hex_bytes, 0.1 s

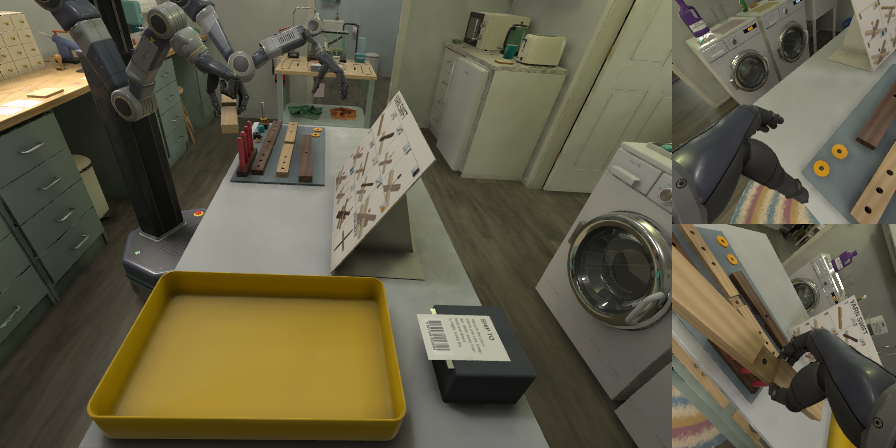R -277 297 923, 8 97 -24, 96 -1 29, 34, tips 17 23 124, 23 72 125, 6 72 125, -10 43 56, -22 42 51. L -8 333 1308, -14 94 -31, -91 0 41, 96, tips 15 12 123, 21 -106 124, 4 -106 125, -13 -107 122, -28 -104 102. Base. Camera 1276, 4 58 81, 100 -6 0

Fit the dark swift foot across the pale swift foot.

7FA7FE804800807800CCD8008008008008008008008008008008008008008008008067FD8017FB7FB7FE00080080080080080080080080080080080080080080080087667285B
